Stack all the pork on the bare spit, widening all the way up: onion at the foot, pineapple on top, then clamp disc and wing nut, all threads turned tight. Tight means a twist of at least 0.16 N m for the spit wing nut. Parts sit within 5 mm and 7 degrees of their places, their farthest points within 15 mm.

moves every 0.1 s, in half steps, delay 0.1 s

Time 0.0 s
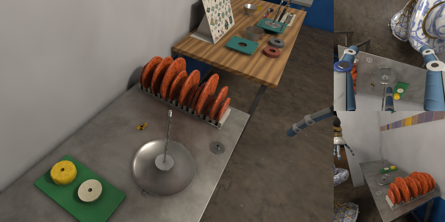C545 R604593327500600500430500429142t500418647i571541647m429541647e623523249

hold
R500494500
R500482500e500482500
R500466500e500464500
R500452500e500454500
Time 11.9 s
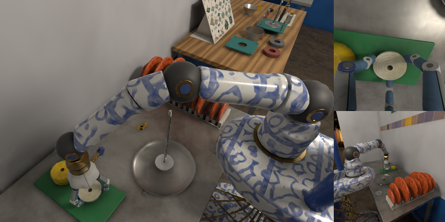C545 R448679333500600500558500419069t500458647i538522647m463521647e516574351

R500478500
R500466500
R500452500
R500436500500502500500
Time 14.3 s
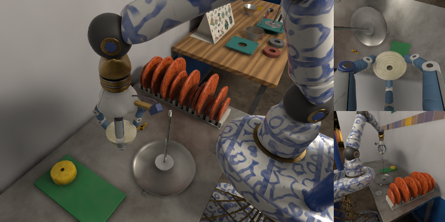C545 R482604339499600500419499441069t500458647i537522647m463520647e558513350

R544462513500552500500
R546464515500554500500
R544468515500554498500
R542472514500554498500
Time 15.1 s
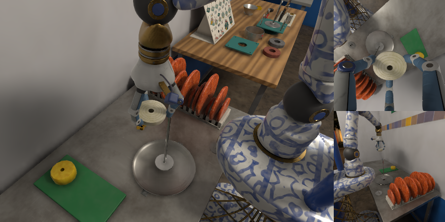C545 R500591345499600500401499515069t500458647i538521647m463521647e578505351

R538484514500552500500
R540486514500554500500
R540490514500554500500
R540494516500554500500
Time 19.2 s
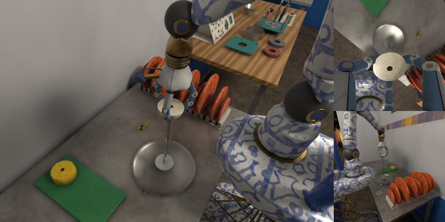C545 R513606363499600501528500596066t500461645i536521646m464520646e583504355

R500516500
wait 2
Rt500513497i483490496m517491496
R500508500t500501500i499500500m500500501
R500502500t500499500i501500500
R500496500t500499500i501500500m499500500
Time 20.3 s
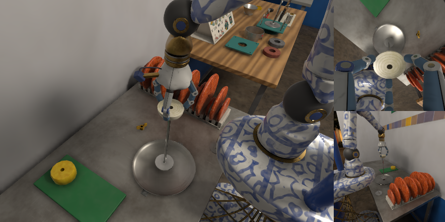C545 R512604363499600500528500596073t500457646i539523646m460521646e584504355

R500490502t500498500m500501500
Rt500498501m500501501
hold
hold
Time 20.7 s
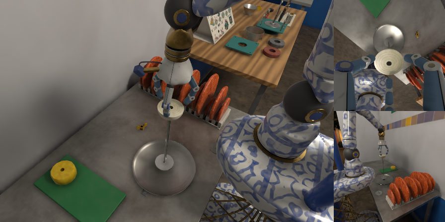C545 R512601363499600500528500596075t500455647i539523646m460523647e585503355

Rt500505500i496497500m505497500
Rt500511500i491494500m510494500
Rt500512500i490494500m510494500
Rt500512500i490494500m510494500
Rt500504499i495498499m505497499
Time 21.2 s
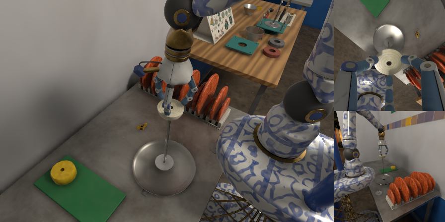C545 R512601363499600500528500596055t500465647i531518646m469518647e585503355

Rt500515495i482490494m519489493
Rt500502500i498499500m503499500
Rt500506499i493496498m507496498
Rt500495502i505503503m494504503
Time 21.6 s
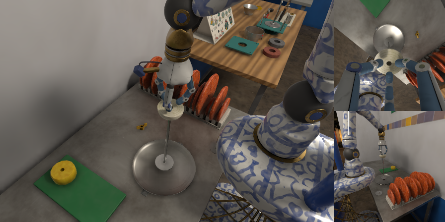C545 R512601363499600500528500596032t500475645i521512644m480512644e585503355

Rt500497501
hold
hold
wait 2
R500502500
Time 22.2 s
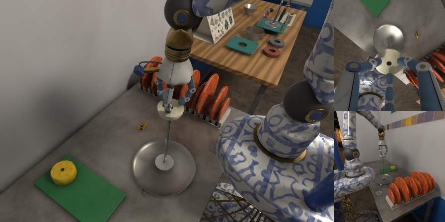C545 R512601363499600500528500596041t500472646i525514646m476514646e585503355

hold
R500504500
R500508500
R500516500
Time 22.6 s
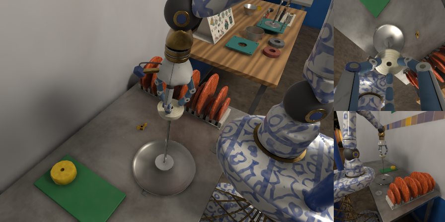C545 R512602363499600500528500596041t500472646i525514646m475515646e585503355

R500524500
R500534500
R500550500
R500562500t500503499i496497499m504497499
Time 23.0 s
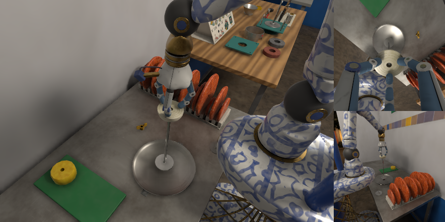C545 R512606363499600500528500596041t500472646i525515646m475515646e583503355

R500572500t500506498i491495497m508495497
R500578500t500509497i488493496m511493496e452514495
R500580500
R500572502500500498500t500504500i496497500m505498500
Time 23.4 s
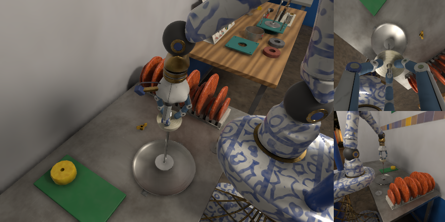C545 R512618363499600500528500596024t500477643i516510642m483509642e577505355

R502556502t500499502i502501502m499501502
R502536502t500496502i506503503m496503503
R502516502t500495503i507504504m494504504
R502504502504500499500t500494503i508505504m493505504
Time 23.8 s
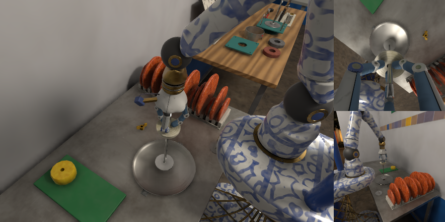C545 R512625363500600500528500596018t500480643i513507642m486507641e571507354

R500496498509500498500t500490503i511507504m489507504
R498496491518500493500t500487503i514509504m486509504
R496500487528500491500t500488502i513508503m487508503
R495504485536500491500t500490501
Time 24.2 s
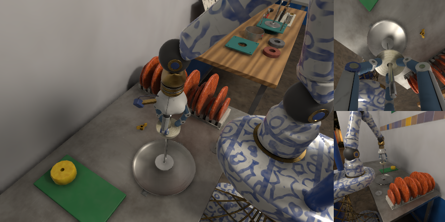C545 R512624362503600508528491595041t500472645i525514646m475514646e570507353

R493510482541500490500t500489502
R493514482541500490500t500488503i502501500
R495516485537500489500t500486504
R496522489530500492500t500483505
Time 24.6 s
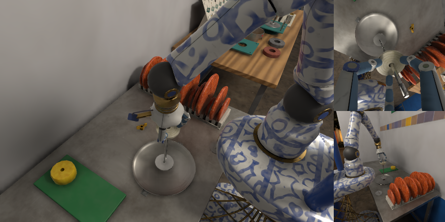C545 R511624360510594534527465590049t500474643i531518647m469518647e565510345

R497532493520500494500t500479506
R500544500511500496500t500474507
R501556504t500468509
R502574509504500499500t500463511
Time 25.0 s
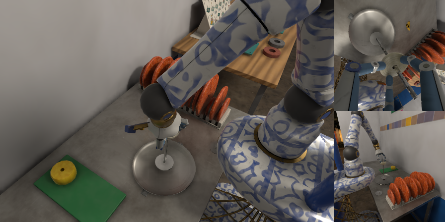C545 R511627358513589544525455585044t500483637i531518647m469518647e559514338

R504590511t500458512
R504598511t500454512
R504602511t500451511i500499500m501499500
R498482502500500500500t500452512i498498500m503498500
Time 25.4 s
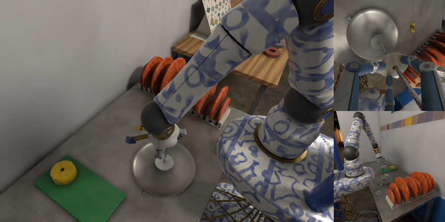C545 R511639358512589544526454585044t500483637i531519647m468518647e552519335

Rt500451511i498497500
Rt500484502i499499500m502499500
Rt500520499
Rt500526498m499500500
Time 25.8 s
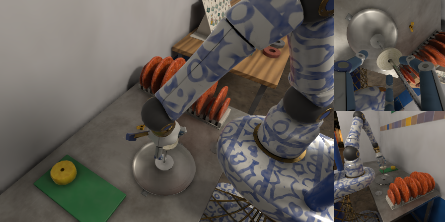C545 R510635358512589544526454585068t500441649i530517646m471517647e554518336

R500498502t500520498
hold
Rt500502499i501501500m498501500
R502504502
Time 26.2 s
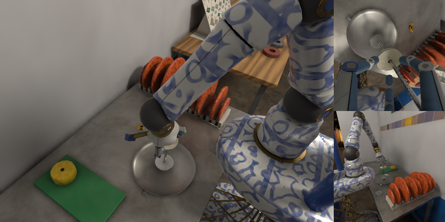C545 R510635358512589544526454585053t500465647i530517646m470517647e554517335

R504510503t500499500m499501500
R503520505500500498500
R503528507
R503530507502500498500
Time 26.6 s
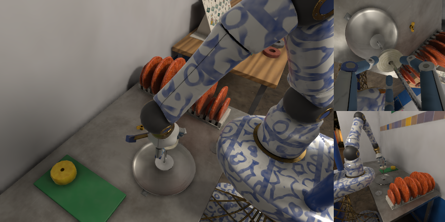C545 R511638359513589544526454585055t500464647i531518647m469518647e553518335

R503528505
R502526502
R502526500
R502532502
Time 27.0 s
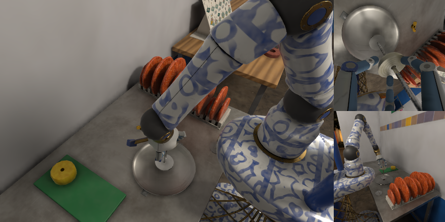C545 R511643359514588546525452584057t500464647i531520646m469520646e549521333

R502536502i500496501m499496501
R501536504
R501538504i500494501m499494501
R500534502i500493501m499494501
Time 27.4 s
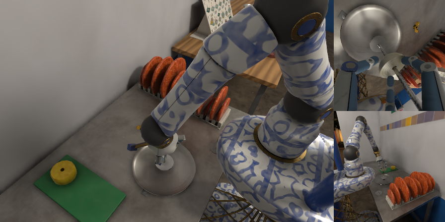C545 R511648359514587547525452584058t500464647i531522646m469521646e547524331

R500528502m499493501
Ri500492501m499493501
Rm499492501
Ri501492500
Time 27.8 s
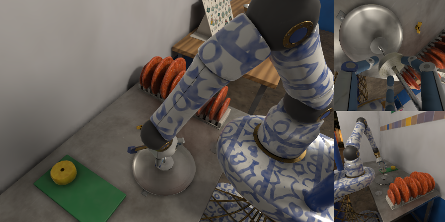C545 R511650359514587547525451584057t500464647i531520647m469521647e544527330

Ri501492500m498492500
R500512502m498492500
R500516500i501492499m498492500
R500522500m498492500
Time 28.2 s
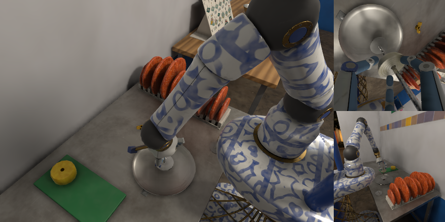C545 R511651360514587546525452584056t500464647i531519647m469519647e544527330

R500532500
R500542500
R500548500
R500550500m497492500
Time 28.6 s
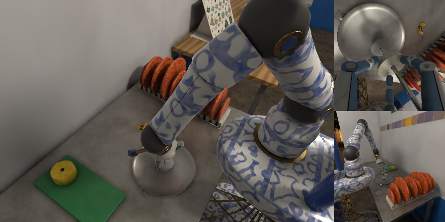C545 R511656360514587547525451584056t500464647i531518646m469519646e542529329

R502550500
R500550500i501492501
R500550500
R500550500i500492501m497492501
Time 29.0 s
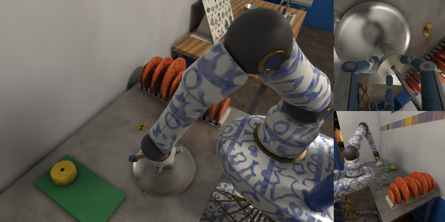C545 R511664360514587547525451584056t500464647i531518646m470518646e538535327

R500546500
R500542498
R502536498
R502532500e482520507
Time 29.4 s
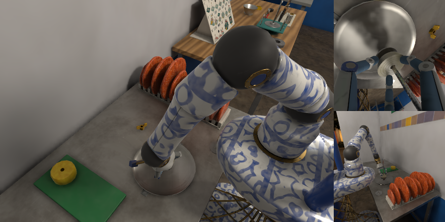C545 R511670360514587547525451584055t500464647i531518647m470517647e534541324

R500528500m496493500e484516509
R500524500i500493499e489516506
R500524500m496493501e491514502
Rm496492501e491512502
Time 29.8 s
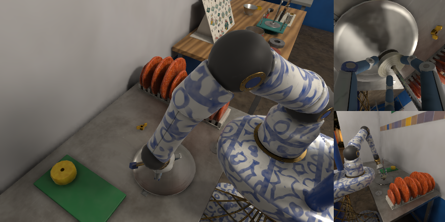C545 R511672359514587547525451583056t500464647i531519646m469519646e533543325

hold
Ri500491500m495491502
Ri500490500
R500516500
R500508498t500501500i501492501m496492502
R497492485t500507500i496494500m503494501
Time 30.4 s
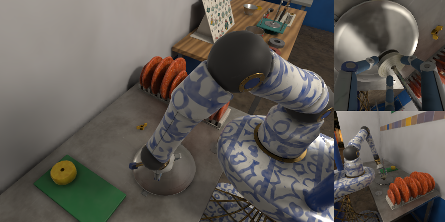C545 R511672359514587547525451583056t500464647i531519646m469519646e533543325

R492474470496500501500t500512500i491493500m509493500
R487454453496500499500t500512500i488495500m513494499
R483436442494498497500t500502499i496500499m505499498
R485422452491492492500t500511496i485493494m516492494
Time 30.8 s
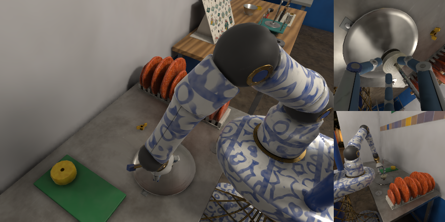C545 R509667354514588546525452584038t500475647i525513647m476513647e535539325

R491412476489488486500t500503500i497499500m503499500
R502404511483482480500t500507498i491495497m509496497
R512398543478476479500t500496502i504503503m496503503
R521396567474472479500t500502500i498499500m502499500
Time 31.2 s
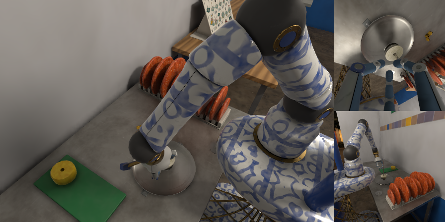C545 R508650348518590540514458590022t500481645i516509645m484509645e543527333

R527402579473472480500t500511496i487493494m513492494
R530410585473472482500t500499501i501500501m499500501
R533420592474472487500t500496502i504502502m495503502
R536430599475472491500i506507503m491508504
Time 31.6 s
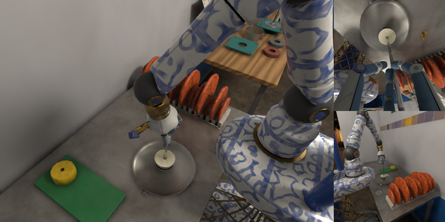C545 R513629362523594526490476597009t500487643i513504644m490504643e556514350

R537438601477470493500t500497501m495504502
R537448603478470496500t500499500i501501501m498501501
R536456607480470498500
R538464609481470502500
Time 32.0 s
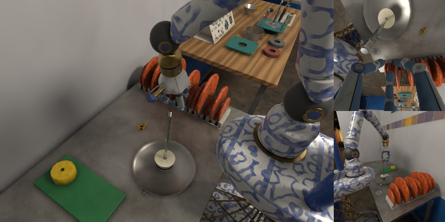C545 R521616382522597514469494595027t500479647i518511647m482511647e570507359

R537472611483468505500
R536482615484466507500
R536492617484464507500
R534502617488462510500
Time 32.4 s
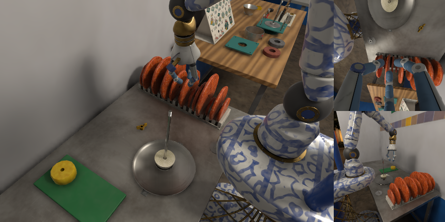C545 R528610405516599505448504585026t500479647i518511647m481511647e577506366

R532512618491462513500
R528522618493462515500
R524532615495464513500
R519542610500470512500
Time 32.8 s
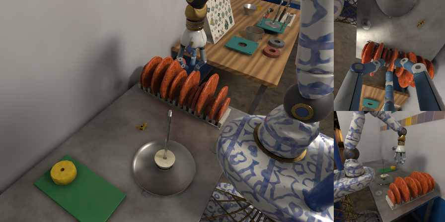C545 R535612429507600500427505569026t500479647i518511647m481511647e575509376

R515548601502478509500
R508548583501486506500
R504542562
R502532539
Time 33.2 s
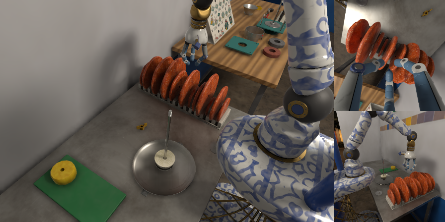C545 R539621450501600499417501556026t500479647i518511647m481511647e572516391

R501518516
R499508504
R498502500502498500500
hold
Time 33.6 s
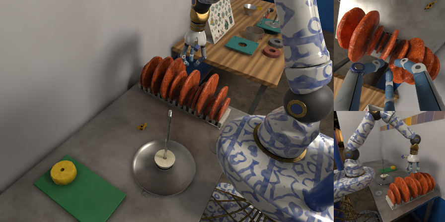C545 R539626456500600499416501555026t500479647i518511647m481511647e570519396

hold
hold
R502506500
R506516501
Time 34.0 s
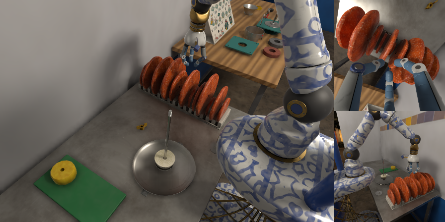C545 R539626456500600500416500554026t500479647i518511647m481511647e570519395

R509528504
R511538504
R509544504
R507546504
